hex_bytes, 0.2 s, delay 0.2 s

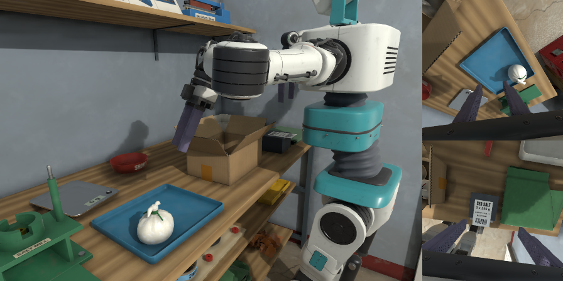R 348 158 1223, 0 100 0, 57 0 83, 128. L -92 206 682, -40 90 -16, 39 0 -92, 51. Base. Camera 400, -1 28 96, 100 3 0

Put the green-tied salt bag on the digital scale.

80080080080080080000077789B89E73A80B660932800800800
